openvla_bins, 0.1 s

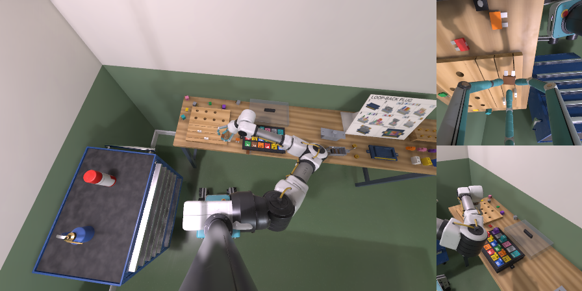R 22 -72 1113, -46 25 85, -61 61 -51, 26, tips 0 -22 199, 18 11 199, -12 7 198. Base. Camera 1091, 0 -36 -93

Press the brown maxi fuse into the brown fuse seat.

149 129 128 130 121 126 16 128 128 128 128 128 128 128 128 128 128 128 128
